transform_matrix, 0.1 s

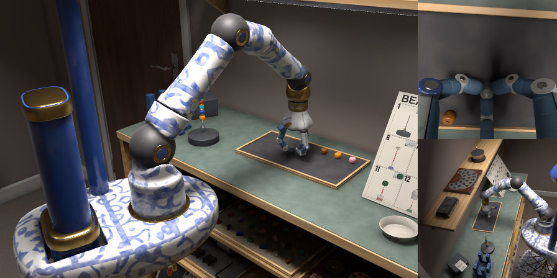R 562 104 20, 0 0 -100, 12 99 0, 13, tips 0 -15 132, 13 7 132, -12 6 132. Base. Camera -231 -987 694, 37 83 -42, 90 -43 -5
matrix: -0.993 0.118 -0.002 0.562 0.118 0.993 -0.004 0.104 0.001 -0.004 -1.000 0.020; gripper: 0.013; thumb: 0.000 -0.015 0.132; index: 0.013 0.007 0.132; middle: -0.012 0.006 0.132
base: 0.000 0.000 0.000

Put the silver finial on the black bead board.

matrix: -0.985 0.171 -0.001 0.562 0.171 0.985 -0.004 0.104 0.001 -0.004 -1.000 0.019; gripper: 0.000; thumb: 0.000 -0.011 0.130; index: 0.006 0.002 0.127; middle: -0.006 0.003 0.128
